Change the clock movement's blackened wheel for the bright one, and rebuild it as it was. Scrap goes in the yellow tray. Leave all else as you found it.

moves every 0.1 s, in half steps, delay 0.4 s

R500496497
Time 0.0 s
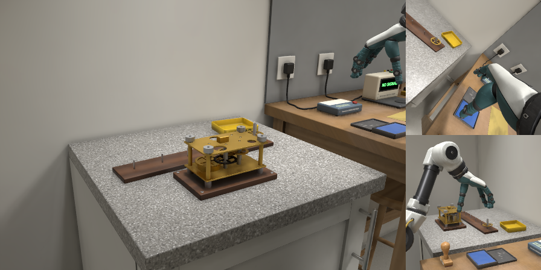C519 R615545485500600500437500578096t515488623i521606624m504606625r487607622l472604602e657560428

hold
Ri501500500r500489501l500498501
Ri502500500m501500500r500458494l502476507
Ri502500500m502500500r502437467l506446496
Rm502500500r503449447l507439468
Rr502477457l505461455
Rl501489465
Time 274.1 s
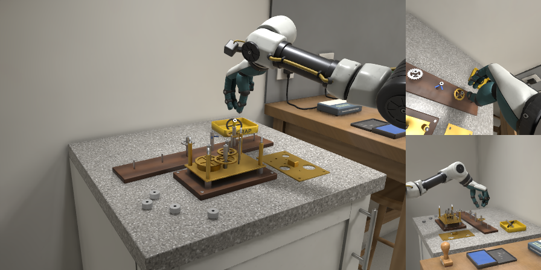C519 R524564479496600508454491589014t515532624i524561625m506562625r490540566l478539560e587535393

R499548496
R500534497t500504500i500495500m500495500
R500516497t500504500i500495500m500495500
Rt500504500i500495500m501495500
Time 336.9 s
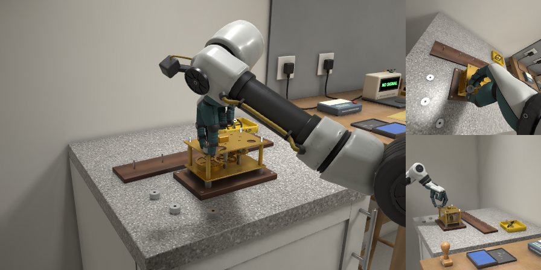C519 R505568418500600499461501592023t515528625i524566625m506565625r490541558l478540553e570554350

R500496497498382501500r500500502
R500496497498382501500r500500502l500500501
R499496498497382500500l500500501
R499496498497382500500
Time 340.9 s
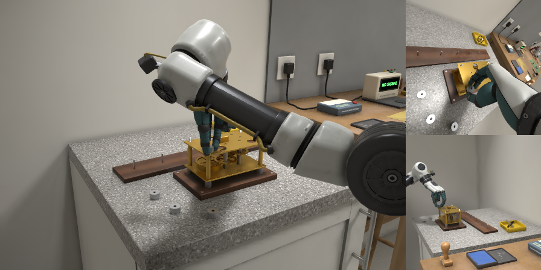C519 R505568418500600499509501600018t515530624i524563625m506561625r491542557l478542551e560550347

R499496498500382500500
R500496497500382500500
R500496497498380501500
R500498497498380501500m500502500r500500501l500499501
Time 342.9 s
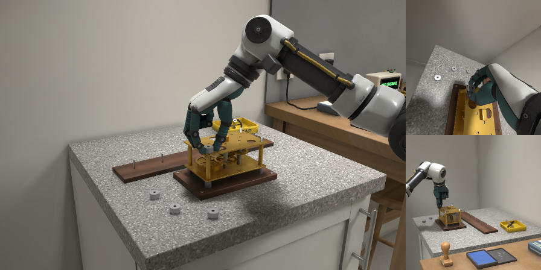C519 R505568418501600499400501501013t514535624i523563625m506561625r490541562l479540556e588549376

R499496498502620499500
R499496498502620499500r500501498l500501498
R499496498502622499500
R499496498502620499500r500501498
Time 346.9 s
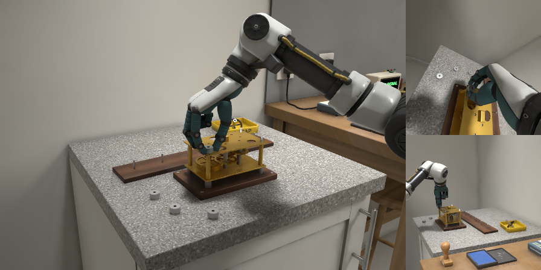C519 R505568418501600499400500493013t515534624i524562625m506561625r491540562l479540556e587548378

R500496497500618500500r499501497l500501498
R500496497500620497500
R499496498500620497500i498492497m500495498l500501498
R499496498500620497500
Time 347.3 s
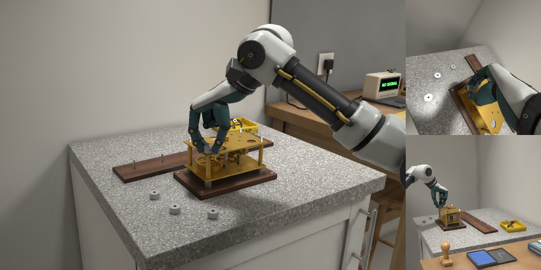C519 R505568418499600499423500564012t515534624i524561625m506559624r491540559l479540554e580555359

R499496498500618497500r500501499l500501499
R499496498500616497500
R500496497502598499500
R502496499502572499500t502511497i499495499m500497499r500501500
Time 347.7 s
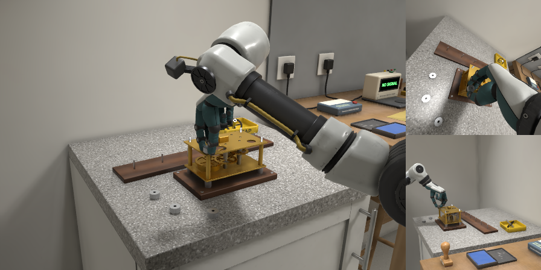C519 R504568418499600499491501600011t515534624i524561625m506559624r490541557l479541552e564552347

R502496499502520499500t501504499i500498499m500499499
R502496499500470500500t500499500i500501500m500501500r500499500
R503496498500422500500t501497500i500504500m500503500r500499500
R503496498500398500500t500497500i500504500m500503500
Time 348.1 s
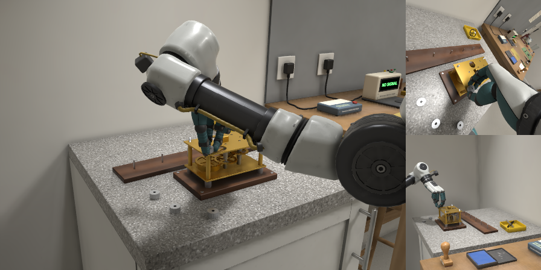C519 R504568418500600500553500585012t514534624i524560625m505559624r490542556l478542551e552544350

R503496498500384500500
R502496499500382500500i500501500m500502500r500500501l500499501
R502496499501380502500t500499500r500499504l500498503
R500498497501382502500m501502501l500499503
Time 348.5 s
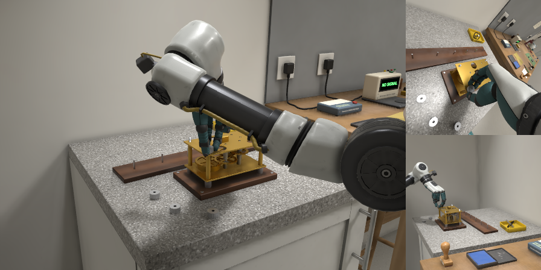C519 R504568418500600500519500598018t515530624i524563625m505562624r490541557l478542551e558549347

R500498497500380500500r500500506l500499504
R499496498500382500500
R499496498498382501500i499501500r500500504l500500503
R500498497498382501500l501500502
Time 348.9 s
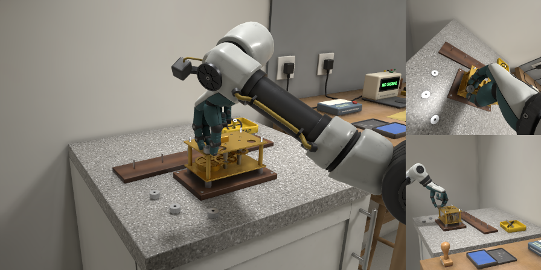C519 R505568418500600500445500583021t514529624i524565625m506564625r490540560l478540554e574555353

R500496497497382500500r500500502
R500496497497382500500l501499502
R499496498497382500500
R499496498498384501500t501505500i500496500m500495500
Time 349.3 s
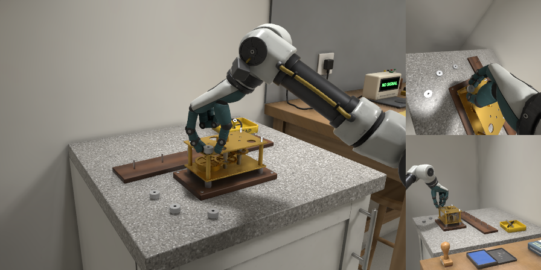C519 R504569418501600501401501510022t514529624i523565625m506565625r490540565l478540558e586551371

R499494498498402501500
R500494497498424501500t500505500m500495500
R502494496498456501500t500499500i500496500m500499500
R502496496t500503499i500499500m500498499
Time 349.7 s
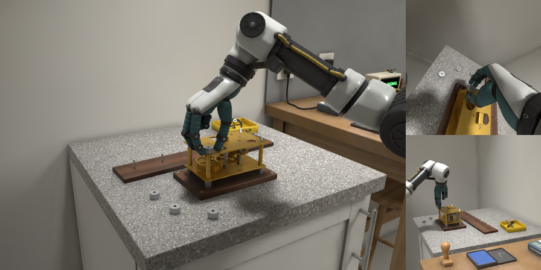C519 R504569418501600501415501447020t515530624i523565625m506564625r490540566l479539559e581542384

R502496496500496500500t501510497i500497499m500495498r500500498l500500499
R503496498t501517495i499495498m500493497r500500497l500500497
Ri499494498m499492497l501500497
R502496496500512500500t502516495i499494498m499491496r500500497
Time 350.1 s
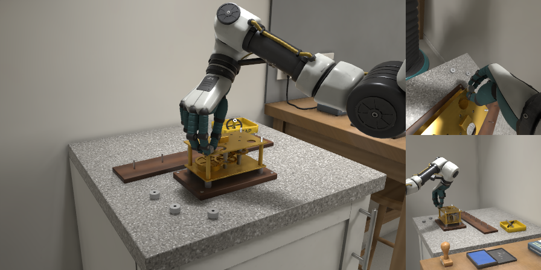C519 R504568418499600500439499420016t515531625i524562625m506561626r490540566l479539559e572537386

R502496496500534500500r500500497l501501498
R502496496502566499500l500500498
R502496496500592497500i499494498r500500497l500500498
R502496496500612500500l500500498
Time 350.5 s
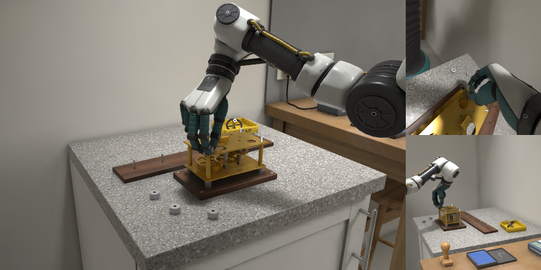C519 R504568418500600500438500421012t515534624i524561625m506560625r490540563l479539556e573537386

R502496496500618500500r500501497l500501498
R502496496501620502500
R500496497501620502500
R500496497501620502500t503514495i498493498r499501498l500501499
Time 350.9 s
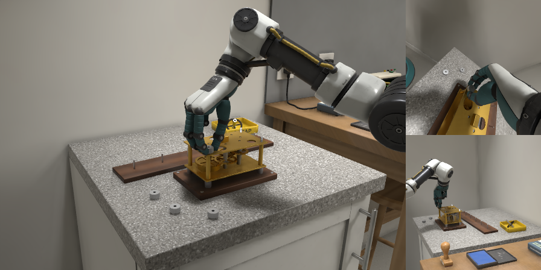C519 R504568418501600500407501463012t515534624i524561625m506560625r490540559l479540554e584544382

R500496497502620499500
R499496496502620499500
R498496497502620499500t506514496m500493497r500502499l500501499
R499496496502618499500
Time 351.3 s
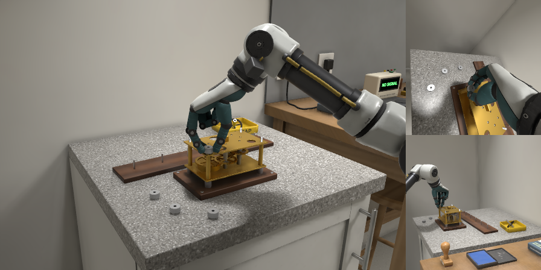C519 R505568418500600499408500540011t513535624i524561625m506559625r490541557l479541552e585553367

R496496495500620497500t509513496i498491497m500496499
R494496495500618497500
R492496496502620499500t511512496i498489496m500501500
R493494498502608499500
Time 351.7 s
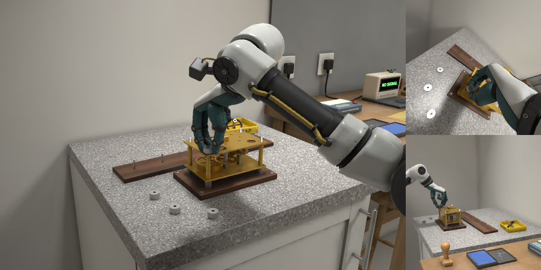C519 R505569418499600499463500593008t510536623i524562625m506555623r490543556l478542551e570554350

R492494499502588499500
R493494500502562499500t514510497i499491497m500498499
Rt508511497i499493498m500497499
R493494500500510500500
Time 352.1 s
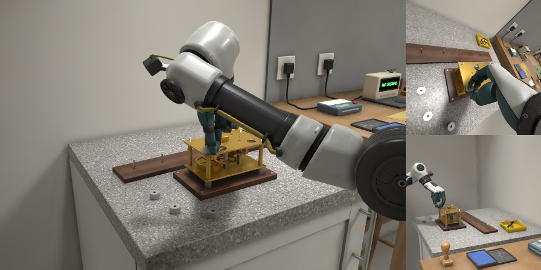C519 R505569417500600500536501593005t509538622i523561625m506555623r490543556l478542551e556547348

hold
Rt509510497m500498499
hold
Rt509504499i500496499m500502501r500499502l500499501
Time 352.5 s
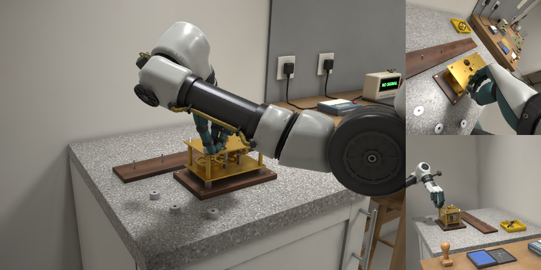C519 R505569417500600500560500580002t507540622i523561625m506553623r490543556l478542551e551543351

Rt508493502i500502500m500509502r500499504l501498505
Rt508486503i500506501m501514503r500498508l501497506
R493494500t509486503i500507501r500499505l501498506
Rt506490501i500505500l500499504
Rt502496500r500500502
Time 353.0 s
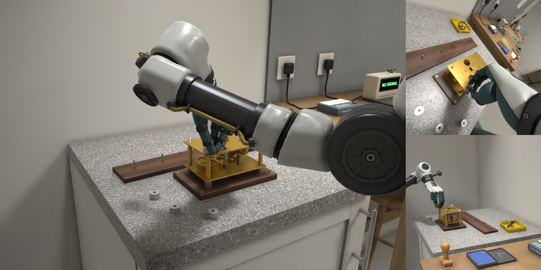C519 R505569417500600500560500580005t507539622i524561625m506556624r490542558l478541552e551543351

Rt499500500l500500502
Rr500500502
Rt499501500
Rr500499501
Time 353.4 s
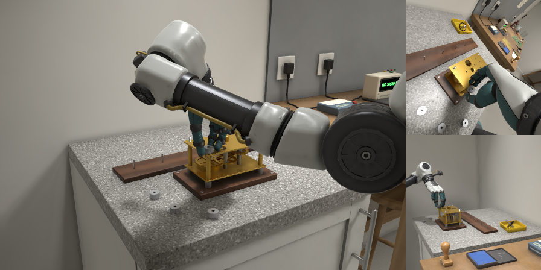C519 R504568418500600500560500580029t516524625i524568625m507567626r490541563l478539559e550543351

Rr500499501
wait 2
R502476496500494500500
R501460492500484500500t500499500i500501500m500502500
R502464479500454500500
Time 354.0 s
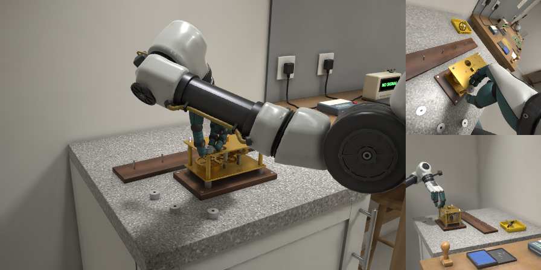C519 R504568418500600500560500580028t515526625i524568625m507567626r490540566l478539560e550543351

R502484466500422500500
R505496456501402502500
R504496455501398502500
R504496455500396500500
R503498458500398500500
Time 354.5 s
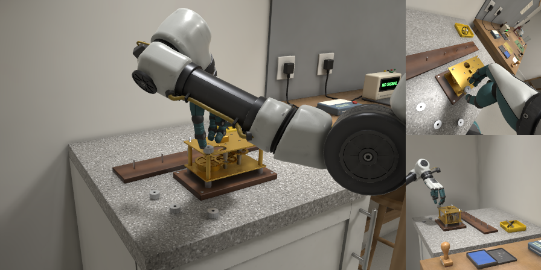C519 R504563416500600499544500590030t515525625i524569625m507569626r490540566l478539560e554546346

R503500458500398500500
R503504458500398500500
R503510458500398500500
R503522458500398500500
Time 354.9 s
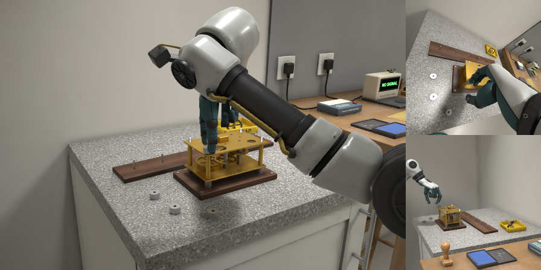C519 R505563408500600499478501598030t515525625i524569625m507569626r490540566l478539560e564554338

R503546460500410500500
R502570466500424500500
R502578479498454501500
R501568492498480501500
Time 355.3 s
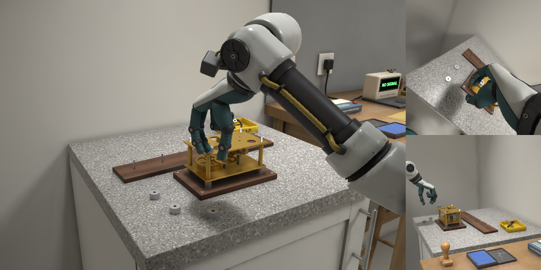C519 R506565400500600500422500563030t515525625i524569625m507569626r490540566l478539560e576558341

R500542497
hold
hold
hold
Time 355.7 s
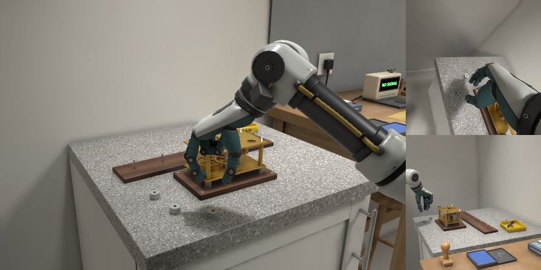C519 R506577395500600500403500525030t515525625i524569625m507569626r490540566l478539560e587560345

hold
hold
R499500498
hold
R499498498
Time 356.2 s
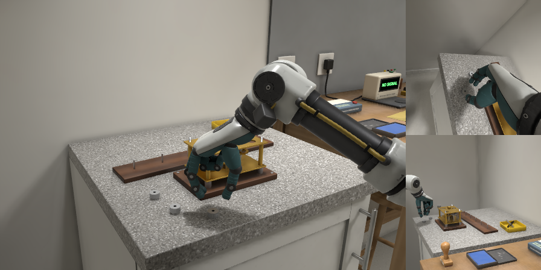C519 R506581395500600500403500524030t515525625i524569625m507569626r490540566l478539560e588560345

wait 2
R500518497
R501538494t500506500i500496500m500494500
R502550493500500497500
R501542494t500506500i500495500m500494500
R500524497t500505500i500495500m500494500
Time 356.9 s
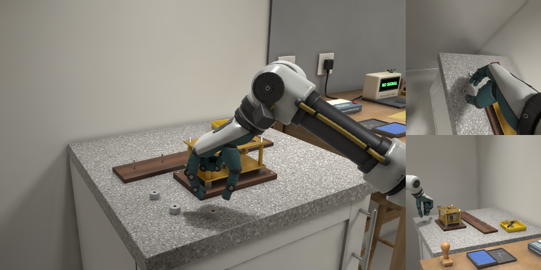C519 R506581395500600500403500524030t515525625i524569625m507569626r490540566l478539560e588560344

R499508498t500505500i500495500m500494500
Rt500503500i500495500m500496500
Rt500503499i500499500m499498499
R500500497t501508497i499498499m499497498r500500498l501500498
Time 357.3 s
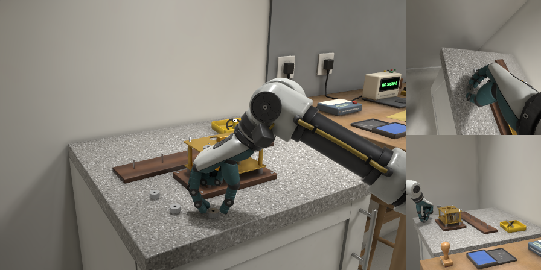C519 R506590394501600500403501524018t515531625i524564625m507563626r490540566l478539560e590561342

Rt501509497r500500497
Rt501509498i499496499m500496499l501500497
Rt500508498m500496499r500500497l501500497
Rr500500497
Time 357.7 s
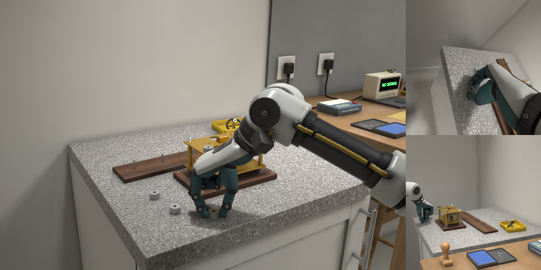C519 R506591395501600500403501524015t515532625i524562626m506560626r490540566l478539560e590561342

Rr500500497l500500498
Rr500500497l500500498
R499484498
R499460498i500495498r500501498l500501498
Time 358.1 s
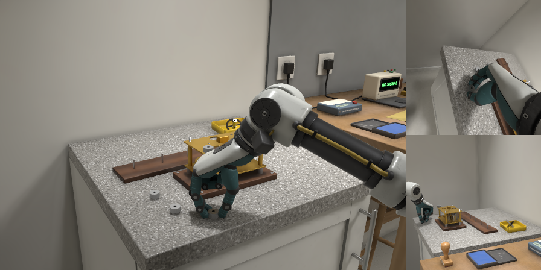C519 R506591394501600500403501524013t515533624i523562626m506559626r490540562l479539556e590561342

R499430498
R499408498
R498400504500494500500r499502499l500501499
R495400516500484500500
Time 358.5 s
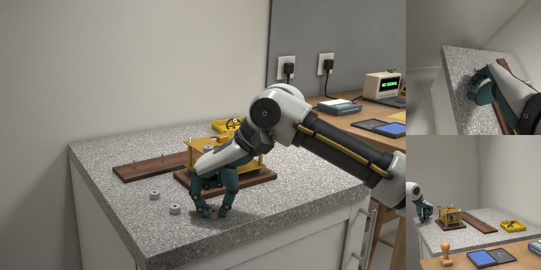C519 R506589394501600500403501524013t515533624i523562626m506559626r490540559l479539554e589561343

R490418530500474500500
R488442541500466500500
R486466548500460500500
R484482549500458500500
